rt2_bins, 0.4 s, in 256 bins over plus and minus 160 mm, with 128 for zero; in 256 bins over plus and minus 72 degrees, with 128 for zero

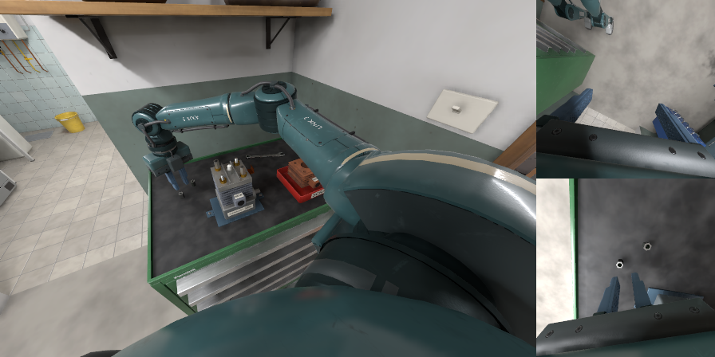R 574 -162 73, 0 0 -100, 7 -100 0, 22. L 351 416 275, 0 0 -100, 0 100 0, 110. Base. Head -46 42. Camera 88 -60 461, 52 -53 -67, -72 -70 0

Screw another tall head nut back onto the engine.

0 137 134 112 128 128 145 204 128 128 128 128 128 128 0 128 128 128 128 128
